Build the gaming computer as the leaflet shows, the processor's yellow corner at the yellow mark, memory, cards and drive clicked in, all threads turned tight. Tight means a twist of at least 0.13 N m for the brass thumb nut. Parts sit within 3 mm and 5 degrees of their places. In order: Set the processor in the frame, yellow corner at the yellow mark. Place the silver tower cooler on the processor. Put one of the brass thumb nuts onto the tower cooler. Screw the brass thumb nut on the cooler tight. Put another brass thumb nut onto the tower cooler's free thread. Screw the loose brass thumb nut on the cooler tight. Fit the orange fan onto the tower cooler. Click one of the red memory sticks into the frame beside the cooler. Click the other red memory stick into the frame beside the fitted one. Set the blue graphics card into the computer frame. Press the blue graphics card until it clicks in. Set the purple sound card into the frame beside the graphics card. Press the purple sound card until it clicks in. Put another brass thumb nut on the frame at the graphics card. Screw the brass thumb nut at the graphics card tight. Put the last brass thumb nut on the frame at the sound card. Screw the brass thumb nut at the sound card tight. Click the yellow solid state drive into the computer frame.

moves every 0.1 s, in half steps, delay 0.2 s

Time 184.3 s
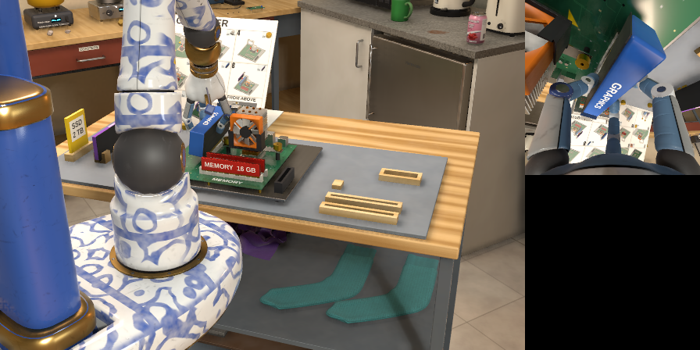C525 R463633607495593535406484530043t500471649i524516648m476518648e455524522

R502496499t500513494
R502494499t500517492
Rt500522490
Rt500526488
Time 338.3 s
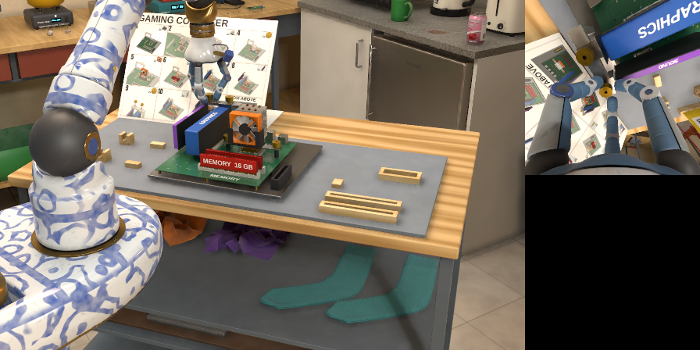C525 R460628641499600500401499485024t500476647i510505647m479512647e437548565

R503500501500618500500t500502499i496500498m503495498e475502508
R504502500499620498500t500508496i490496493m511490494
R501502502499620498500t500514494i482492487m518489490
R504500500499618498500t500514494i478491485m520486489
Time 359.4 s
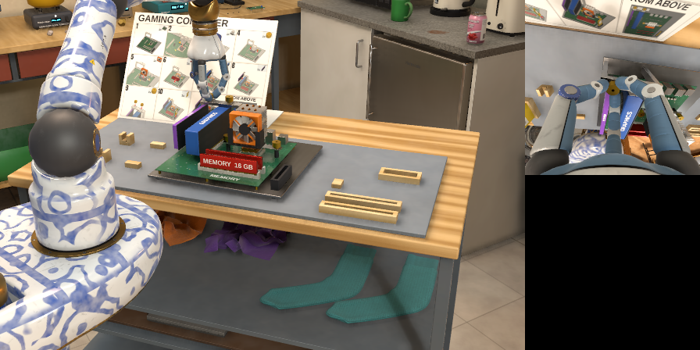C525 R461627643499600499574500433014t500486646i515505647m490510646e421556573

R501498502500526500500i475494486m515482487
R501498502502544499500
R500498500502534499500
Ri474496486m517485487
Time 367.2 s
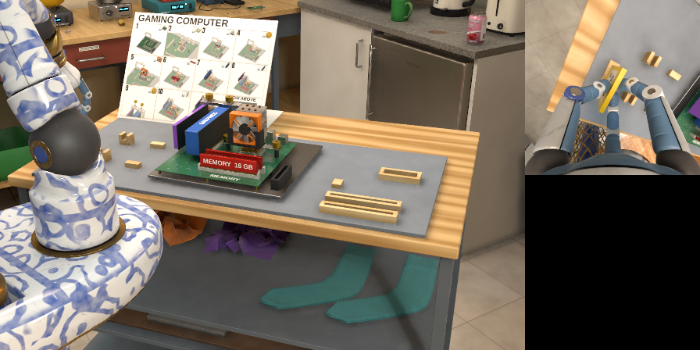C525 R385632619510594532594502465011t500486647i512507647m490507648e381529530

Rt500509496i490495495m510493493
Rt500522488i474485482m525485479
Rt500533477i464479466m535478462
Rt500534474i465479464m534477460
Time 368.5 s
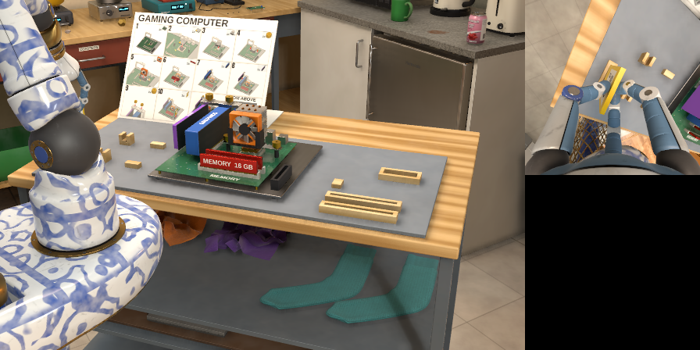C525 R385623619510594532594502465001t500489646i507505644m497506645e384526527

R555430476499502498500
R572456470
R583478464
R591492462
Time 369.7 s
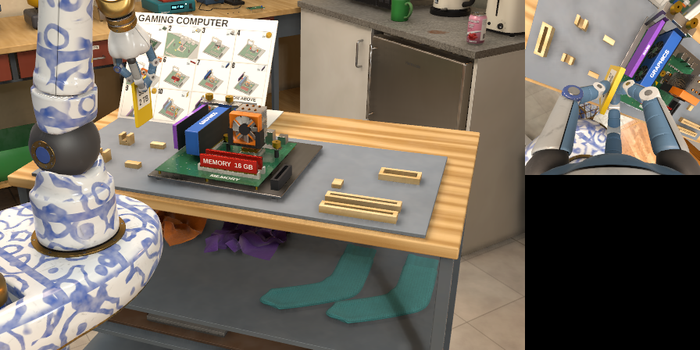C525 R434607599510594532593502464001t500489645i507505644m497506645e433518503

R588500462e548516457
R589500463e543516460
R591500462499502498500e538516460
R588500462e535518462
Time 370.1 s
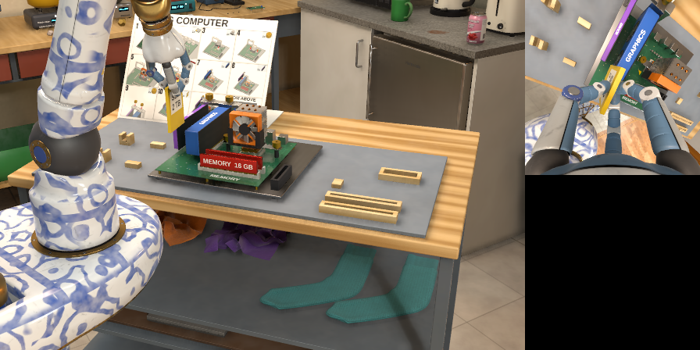C525 R453607591510594532593502464001t500489645i507505644m497506645e444521494

R588500462e533520463
R588500462500502500500e530520467
R588500462e531520468
R589500463e530522471
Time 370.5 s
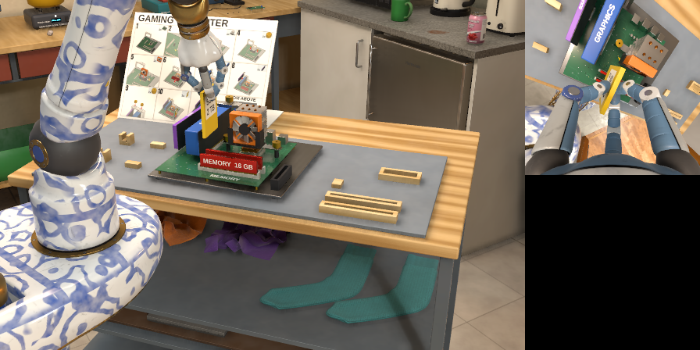C525 R470607584511594532593502463001t500489645i507505644m497506645e450524487

R589500463e530524476
R589504463e531526477
R585514463e533526481
R571536468e532526488
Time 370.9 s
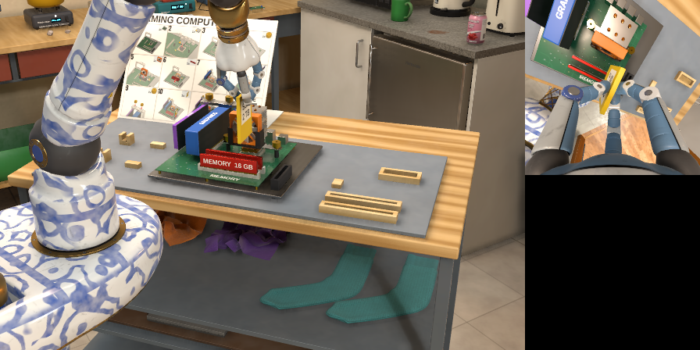C525 R491607575511594532593502463001t500489645i507505644m497506645e459531480

R555556476e531524495
R532566488e528520502
R512562494
R501538497
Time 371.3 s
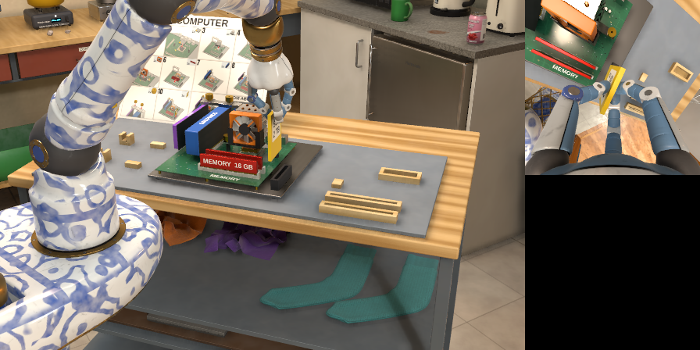C525 R504618570511594532593502463001t500489645i507505644m497506645e466537478

hold
R498500501
hold
R501500502500502500500
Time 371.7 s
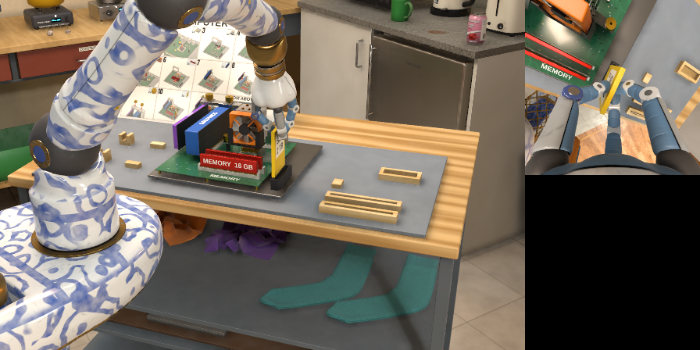C525 R504623570511594532593502463001t500489645i507505644m497506645e467537478

R504502503497508499500
R505506504495514498500
R503504505495510498500
R501502502t500532476
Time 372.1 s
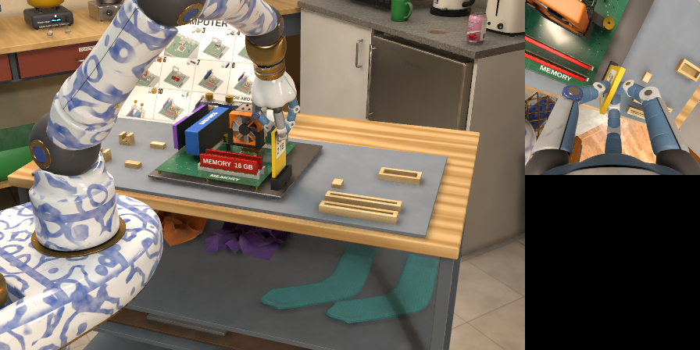C525 R505623570513594530591501459001t500489645i507505644m497506645e467537480

hold
hold
R501500502500502500500
R502500499
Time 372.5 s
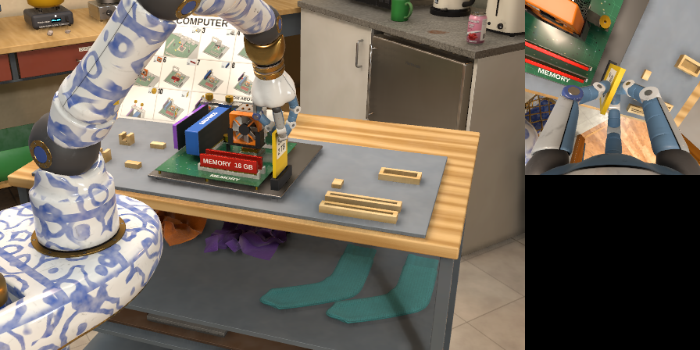C525 R505624570514595529590500456001t500489645i507505644m497506645e466535482

R502498499500502500500
R502496499500504500500
hold
hold
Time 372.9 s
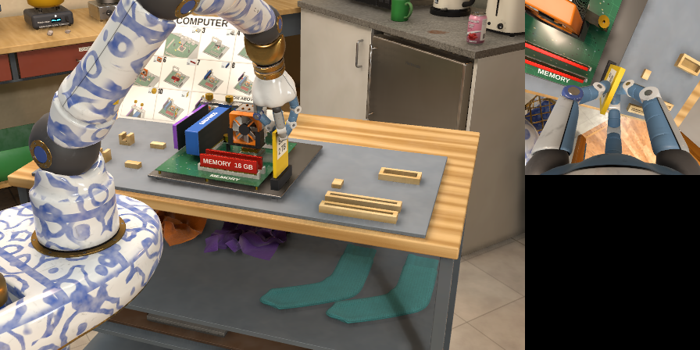C525 R505623570514595528589500455001t500489645i507505644m497506645e466535482

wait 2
R500500500500498500500
R500502500
R500504500
R498506501
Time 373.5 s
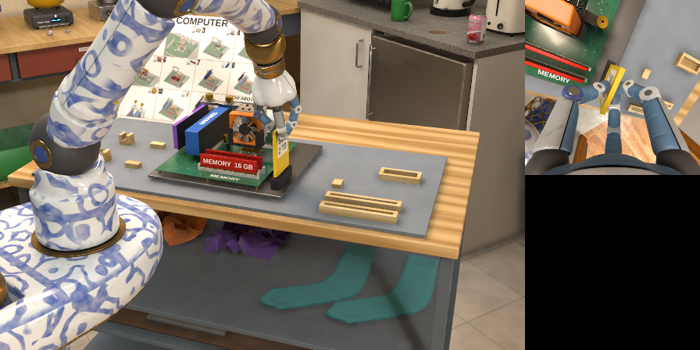C525 R505623570515595528589500455001t500489645i507505644m497506645e466535483

R498506501
R500506500
R499508498
R499506498
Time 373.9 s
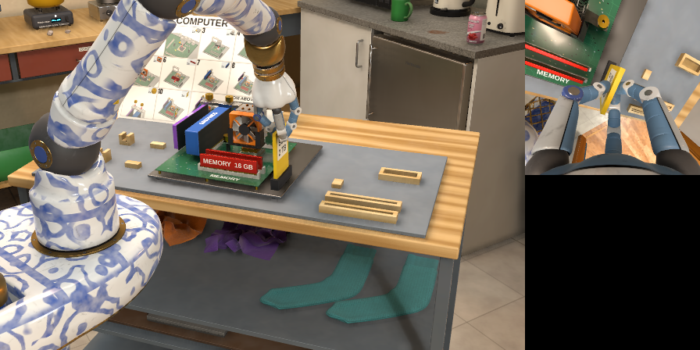C525 R505624570515595528589500455001t500489645i507505644m497506645e466535483

hold
R500500500
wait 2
R500502500
R500506500
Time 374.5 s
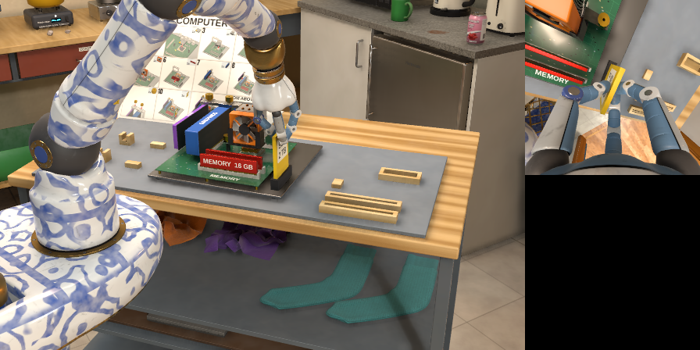C525 R505626570515595528589500455001t500489645i507505644m497506645e466535483

R500510500
R500510500
R500512500
R500512500
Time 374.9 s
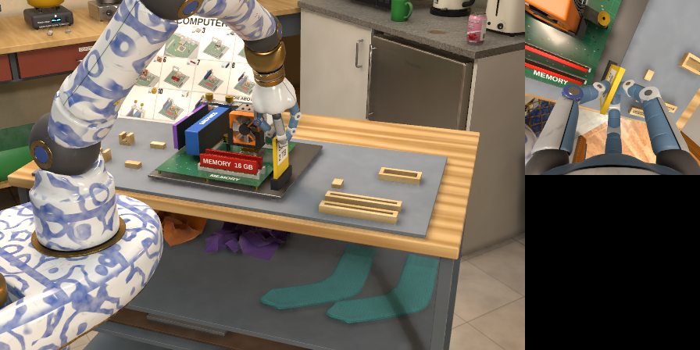C525 R505627570515595528589500455001t500489645i507505644m497506645e467535484

R499510498
R499512498
R498514501
R498516501
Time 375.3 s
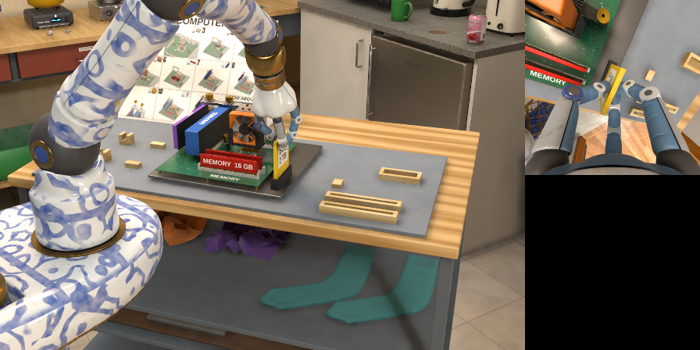C525 R506629570515595529589500455001t500490645i507506644m497506645e467536484

R498518501
hold
R499500503
hold
R499502503
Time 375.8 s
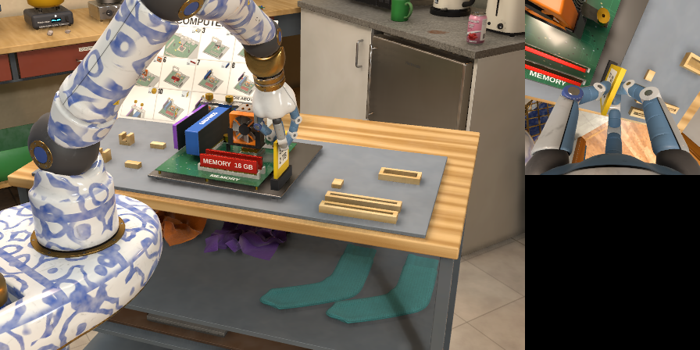C525 R506629570515595529589500454001t500490645i507506644m498506645e467536484

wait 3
R496500502t500517490i480487485m520486483
Rt500499500i499500500m501500500
Ri501500500m499500500
Rt500499500i501500500
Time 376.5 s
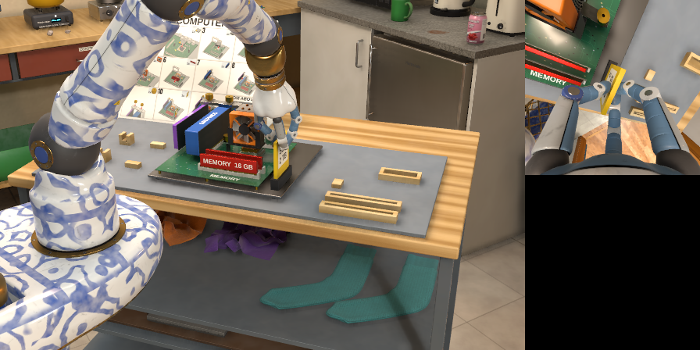C525 R506629570515595528589500454002t500490645i507506644m497507645e467536484

Rt500499499i501500499m499499499
R498496501t500498500i501500499m498500499
R498478501t500490501i508503501m487504500
R498458501t500484501i516506501m479507500
R500442500t500481501i523510501m473510499
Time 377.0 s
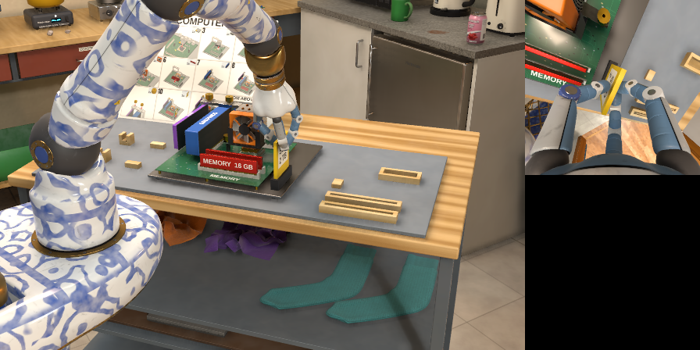C525 R505629570515595528589500455009t500487645i509509645m495509646e467536484

R502436495497498499500t500483501i518509501m476509499
R503430483493496495500t500490501i510505501m489504501
R502426470487496488500t500496500m498501501e459476490
R503422458483494484500e452474489
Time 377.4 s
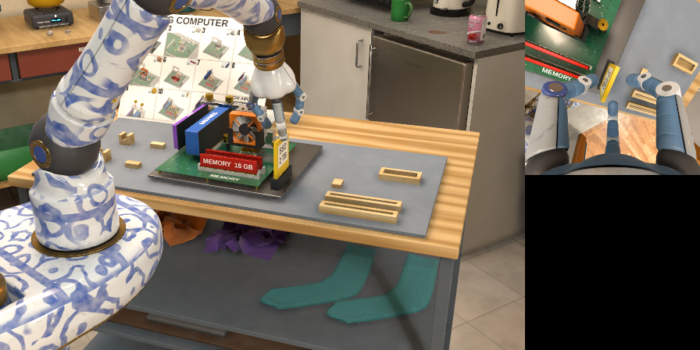C525 R505617570515595528589499455054t500466646i530517646m469518645e463533482

R506426450480492483500m502499501e450476490
R503442458482494487500e461482493
R503460471486496491500e474488498
R502480486
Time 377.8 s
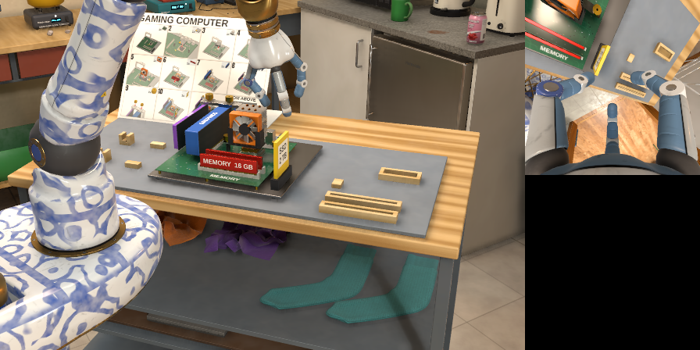C525 R506600560525595517591483461060t500462646i533519647m466519647e451527479

hold
hold
hold
hold
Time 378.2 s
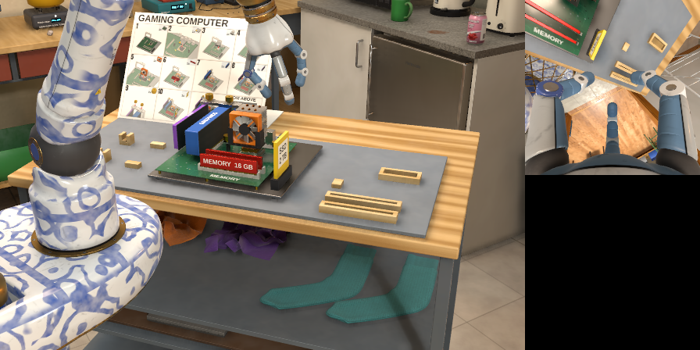C525 R506596557527595514591480463060t500462646i533519647m467519647e449526479

hold
hold
hold
hold
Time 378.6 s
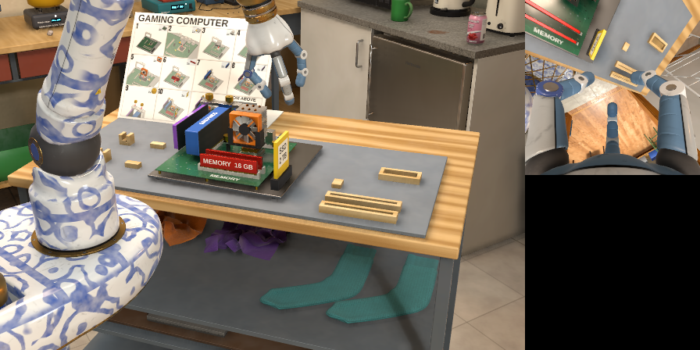C525 R507596558527595513591480463060t500462646i533519647m467519647e449526479

hold
hold
hold
hold
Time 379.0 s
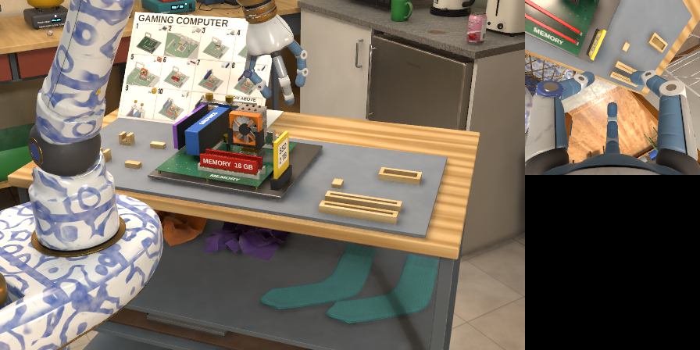C525 R507596558527595513591480463060t500462646i533519647m467519647e449526479

done
